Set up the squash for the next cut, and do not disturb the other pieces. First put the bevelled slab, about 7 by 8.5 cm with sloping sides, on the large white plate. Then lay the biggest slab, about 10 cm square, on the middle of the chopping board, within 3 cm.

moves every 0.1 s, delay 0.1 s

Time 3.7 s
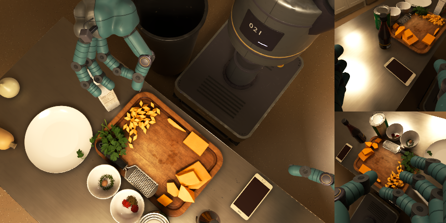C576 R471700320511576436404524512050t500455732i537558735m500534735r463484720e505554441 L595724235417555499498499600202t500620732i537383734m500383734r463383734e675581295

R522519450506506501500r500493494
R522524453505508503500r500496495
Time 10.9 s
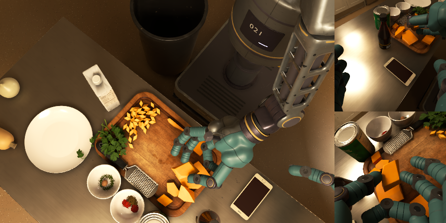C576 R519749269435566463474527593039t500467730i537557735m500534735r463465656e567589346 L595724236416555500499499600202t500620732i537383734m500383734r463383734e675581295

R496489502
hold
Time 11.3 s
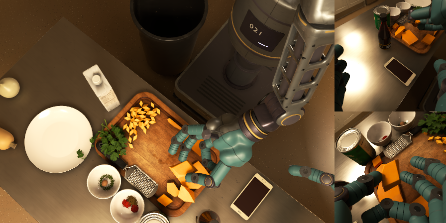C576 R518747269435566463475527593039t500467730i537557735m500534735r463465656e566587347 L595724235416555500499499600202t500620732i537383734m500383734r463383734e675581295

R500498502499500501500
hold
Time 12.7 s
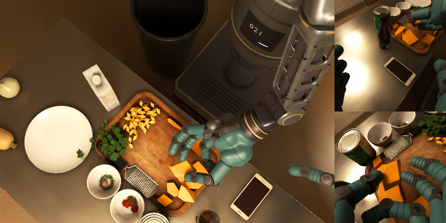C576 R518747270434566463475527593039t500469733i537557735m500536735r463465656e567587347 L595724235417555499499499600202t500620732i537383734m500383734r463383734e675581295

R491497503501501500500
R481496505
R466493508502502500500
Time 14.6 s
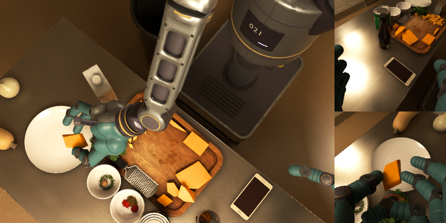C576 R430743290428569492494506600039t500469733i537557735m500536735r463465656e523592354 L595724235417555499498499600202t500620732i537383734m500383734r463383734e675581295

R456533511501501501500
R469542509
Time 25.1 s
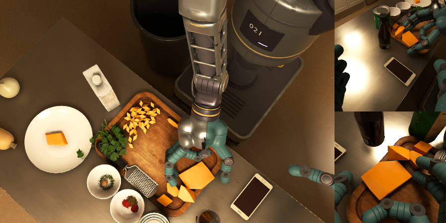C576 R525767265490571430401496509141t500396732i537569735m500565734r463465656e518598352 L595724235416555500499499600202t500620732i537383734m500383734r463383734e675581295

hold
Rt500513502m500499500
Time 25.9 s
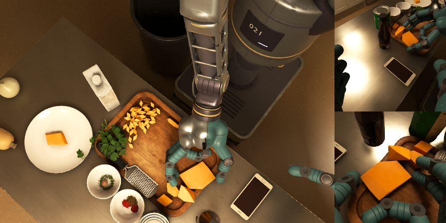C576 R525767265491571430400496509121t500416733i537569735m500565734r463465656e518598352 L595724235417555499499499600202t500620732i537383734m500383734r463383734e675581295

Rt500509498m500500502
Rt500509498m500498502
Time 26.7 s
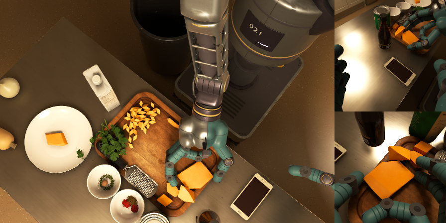C576 R525767265490571430401495509118t500423731i537569735m500569736r463465656e518598352 L595724235417555499499499600202t500620732i537383734m500383734r463383734e675581295

hold
hold
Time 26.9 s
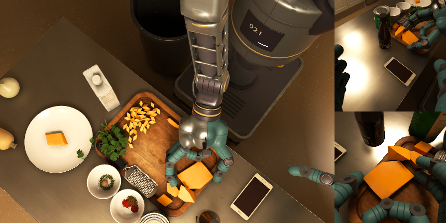C576 R525767265490571430401495509118t500423731i537569735m500569736r463465656e519598352 L595724235416555500499499600202t500620732i537383734m500383734r463383734e675581295

R501495502
R501492502
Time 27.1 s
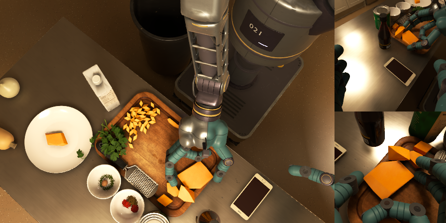C576 R525767265490571430401495509118t500423731i537569735m500569736r463465656e519598353 L595724235417555499499499600202t500620732i537383734m500383734r463383734e675581295

R501487503
R500483504
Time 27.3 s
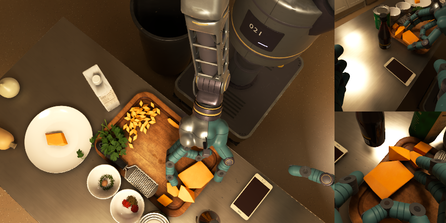C576 R525765266491571430401495509118t500423731i537569735m500569736r463465656e519596354 L595724235416555500499499600202t500620732i537383734m500383734r463383734e675581295

R498478506
R495475508
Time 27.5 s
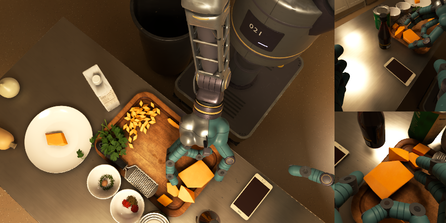C576 R525761266491571430401496509118t500423731i537569735m500569736r463465656e519593356 L595724235416555500499499600202t500620732i537383734m500383734r463383734e675581295

R494477508e500482513
R494482507
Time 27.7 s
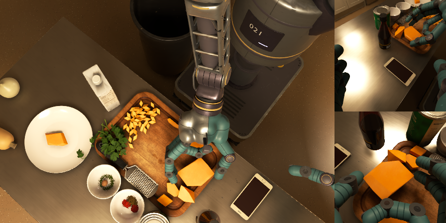C576 R524757268491571430401496509118t500423731i537569735m500569736r463465656e518588359 L595724235416555500499499600202t500620732i537383734m500383734r463383734e675581295

R497490504
hold
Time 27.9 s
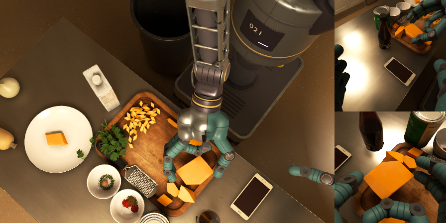C576 R523754269491571430400496509118t500423731i537569735m500569736r463465656e518586361 L595724235416555500499499600202t500620732i537383734m500383734r463383734e675581295

hold
hold
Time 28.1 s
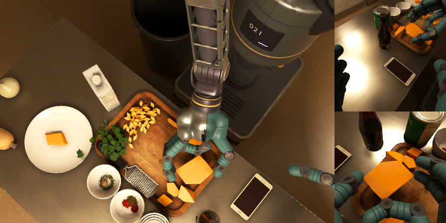C576 R523755268491571430400496509118t500423731i537569735m500569736r463465656e518587361 L595724235416555500499499600202t500620732i537383734m500383734r463383734e675581295

hold
R493498505
R485497510500499499500
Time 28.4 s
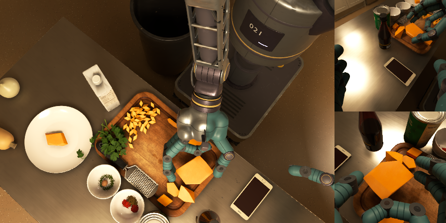C576 R523755269491571430400496509118t500423731i537569735m500569736r463465656e518587361 L595724235416555500499499600202t500620732i537383734m500383734r463383734e675581295

R474497516
R466496520499498498500
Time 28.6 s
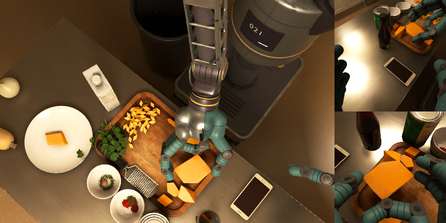C576 R520755271491571431400496508118t500423731i537569735m500569736r463465656e513586364 L595724235416555500499499600202t500620732i537383734m500383734r463383734e675581295

R461496523499498497500
R459497524499498497500e456506534
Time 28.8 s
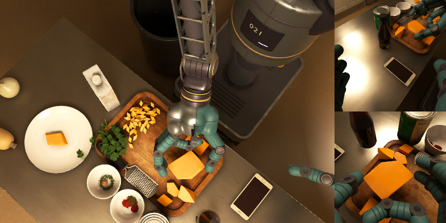C576 R515754273492571430400497508118t500423731i537569735m500569736r463465656e509586367 L595724235416555500499499600202t500620732i537383734m500383734r463383734e675581295

R464501522499498497500e462509529
R470506519e466514522
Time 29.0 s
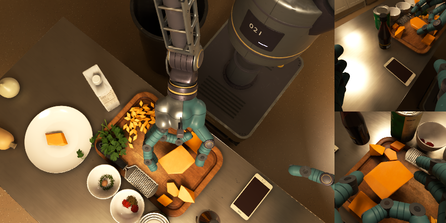C576 R505754279495571430400499506118t500423731i537569735m500569736r463465656e497587377 L595724236417555500499499600202t500620732i537383734m500383734r463383734e675581295

R477513514499499499500e472518512
R482517511e479521504
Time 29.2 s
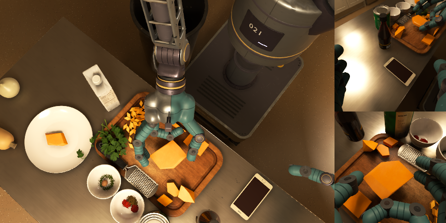C576 R500755282496571430400500505118t500423731i537569735m500569736r463465656e494589379 L595724236417555499499499600202t500620732i537383734m500383734r463383734e675581295

R489519508
R494515505
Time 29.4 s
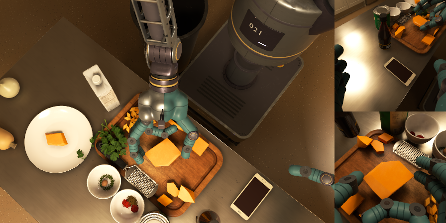C576 R496760284497571429400500505118t500423731i537569735m500569736r463465656e488594381 L595724235417555500499499600202t500620732i537383734m500383734r463383734e675581295

R498511503
R498507502500501500500
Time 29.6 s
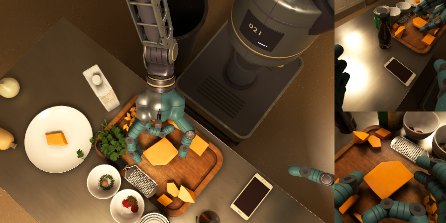C576 R495764285497570429400501504118t500423731i537569735m500569736r463465656e487597380 L594724235417555500499499600202t500620732i537383734m500383734r463383734e675581295

R499504502
hold
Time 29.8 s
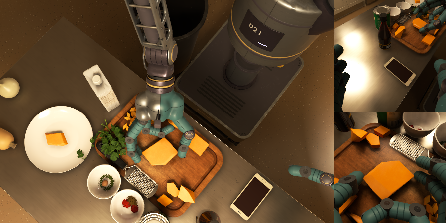C576 R495765285497571429400501505118t500423731i537569735m500569736r463465656e486598379 L595724235417555499499499600202t500620732i537383734m500383734r463383734e675581295

hold
hold
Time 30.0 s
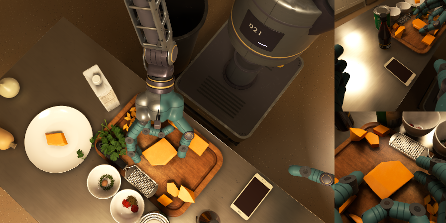C576 R495766285497571429400501505118t500423731i537569735m500569736r463465656e486598379 L595724235417555499499499600202t500620732i537383734m500383734r463383734e675581295

R500498502
hold
R500498502
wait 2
Rt500486499m500505500
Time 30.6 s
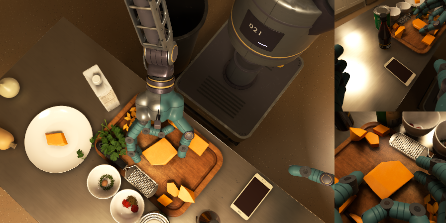C576 R495766285497571429400501505118t500423731i537569735m500569736r463465656e486598379 L595724235416555499499499600202t500620732i537383734m500383734r463383734e675581295

Rt500482498m500507500
Rt500481497m500509500
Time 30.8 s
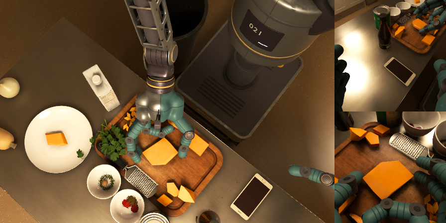C576 R495765285497571429400501505130t500413731i537569735m500572737r463465656e486598379 L595724235416555499499499600202t500620732i537383734m500383734r463383734e675581295

Rt500492500m500503499
Rt500503502m500498499
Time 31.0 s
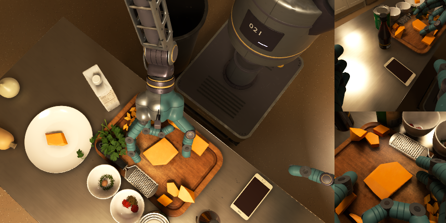C576 R495765285497571429400501505143t500405729i537569735m500576736r463465656e486598379 L595724235416555499499499600202t500620732i537383734m500383734r463383734e675581295

Rt500508503m500497499
Rt500508502m500498499
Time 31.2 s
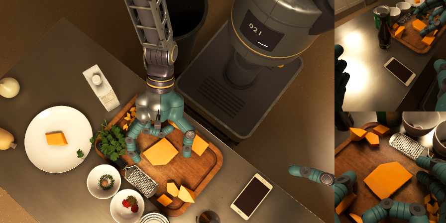C576 R495765285497571429400501505137t500409731i537569735m500574736r463465656e486598379 L595724235417555499499499600202t500620732i537383734m500383734r463383734e675581295

hold
Rt500503500
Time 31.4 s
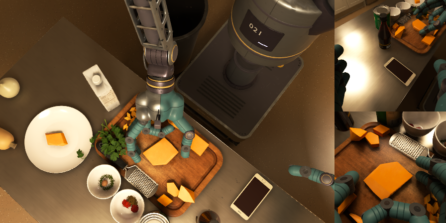C576 R495765285497571429400501505131t500413732i537569735m500573735r463465656e486598379 L595724235416555499499499600202t500620732i537383734m500383734r463383734e675581295

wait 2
R500491502
R500481502
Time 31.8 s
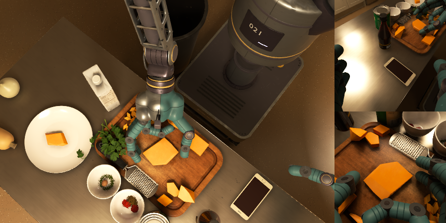C576 R495765285497571429400501505130t500414732i537569735m500573735r463465656e486597379 L595724235417555499499499600202t500620732i537383734m500383734r463383734e675581295

R501467502
R502458503e513466518
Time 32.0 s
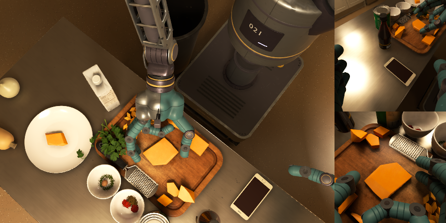C576 R495761285497571429400501505130t500414732i537569735m500573735r463465656e488593382 L595724235416555500499499600202t500620732i537383734m500383734r463383734e675581295

R506450508
R510447513
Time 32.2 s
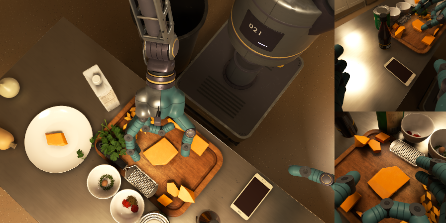C576 R495753286497571429400501506130t500414732i537569735m500573735r463465656e491584387 L595724235416555500499499600202t500620732i537383734m500383734r463383734e675581295

R513451516
R513457516
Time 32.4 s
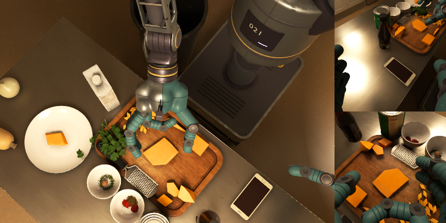C576 R497745288496571429400501506130t500414732i537569735m500573735r463465656e493580391 L595724235416555500499499600202t500620732i537383734m500383734r463383734e675581295

R510469512500499500500
R506478508
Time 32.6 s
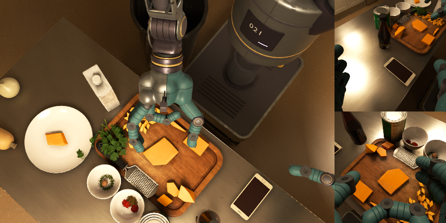C576 R500734291496571429400500506130t500414732i537569735m500573735r463465656e498570399 L595724236416555500499499600202t500620732i537383734m500383734r463383734e675581294

R503489504
hold
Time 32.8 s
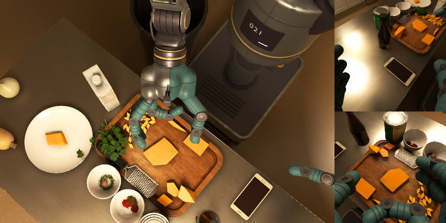C576 R501731292496571429400500505130t500414732i537569735m500573735r463465656e499568401 L595724235416555500499499600202t500620732i537383734m500383734r463383734e675581294

hold
R500499502
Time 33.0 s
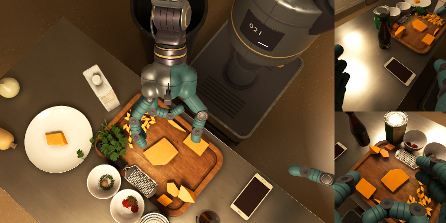C576 R501730293497571430400500505130t500414732i537569735m500573735r463465656e499568401 L595724235416555500499499600202t500620732i537383734m500383734r463383734e675581294

hold
hold
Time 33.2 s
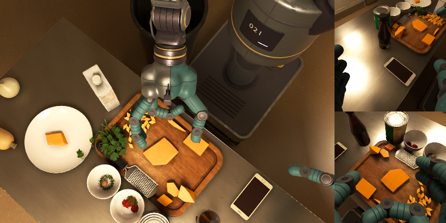C576 R501731293497571429400500505130t500414732i537569735m500573735r463465656e499568402 L595724235416555500499499600202t500620732i537383734m500383734r463383734e675581295

hold
hold
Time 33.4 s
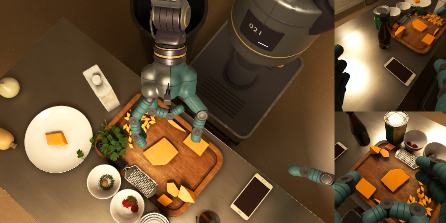C576 R501731293497571429400500505130t500414732i537569735m500573735r463465656e499568402 L595724235416555499499499600202t500620732i537383734m500383734r463383734e675581295

hold
hold
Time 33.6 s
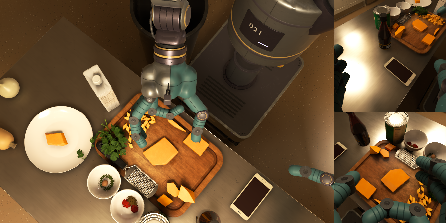C576 R501731293497571429400500505130t500414732i537569735m500573735r463465656e499568402 L595724235417555499499499600202t500620732i537383734m500383734r463383734e675581295

hold
hold
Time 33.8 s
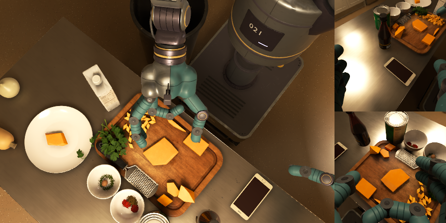C576 R501731293497571429400500505130t500414732i537569735m500573735r463465656e499568402 L595724235416555499499499600202t500620732i537383734m500383734r463383734e675581295

hold
hold
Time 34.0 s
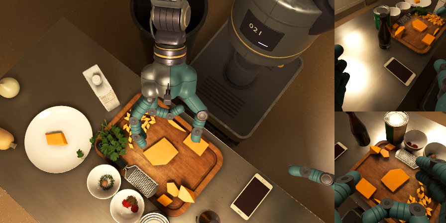C576 R501731293497571429400500505130t500414732i537569735m500573735r463465656e499568402 L595724235416555499499499600202t500620732i537383734m500383734r463383734e675581295

done
